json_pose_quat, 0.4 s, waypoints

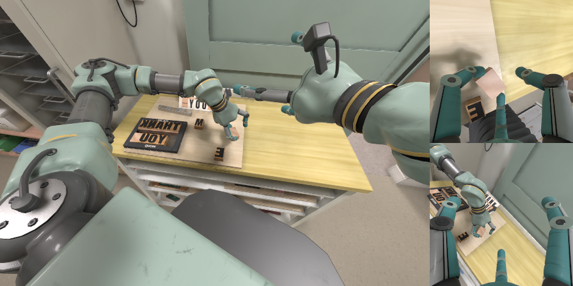R 414 80 379, 60 74 -29, 78 -63 0, 142, tips 0 -82 147, 71 41 147, -71 41 147. L 521 183 96, 35 -35 -87, 61 -63 49, 61, tips 0 36 147, 34 -21 147, -33 -20 147. Base. Camera 93 38 546, 55 32 -77, 50 -87 0
{"right": {"position": [0.414, 0.080, 0.379], "rotation": [0.256, -0.726, -0.345, -0.537], "gripper": 0.142, "thumb": [0.000, -0.082, 0.147], "index": [0.071, 0.041, 0.147], "middle": [-0.071, 0.041, 0.147]}, "left": {"position": [0.521, 0.183, 0.096], "rotation": [0.234, 0.896, 0.364, 0.099], "gripper": 0.061, "thumb": [0.000, 0.036, 0.147], "index": [0.034, -0.021, 0.147], "middle": [-0.033, -0.020, 0.147]}, "base": [0.000, 0.000, 0.000]}

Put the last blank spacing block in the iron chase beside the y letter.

{"right": {"position": [0.413, 0.082, 0.379], "rotation": [0.255, -0.726, -0.345, -0.537]}, "left": {"position": [0.466, 0.272, 0.109], "rotation": [0.242, 0.920, 0.299, 0.080], "gripper": 0.046, "index": [0.030, -0.020, 0.146], "middle": [-0.030, -0.021, 0.146]}}
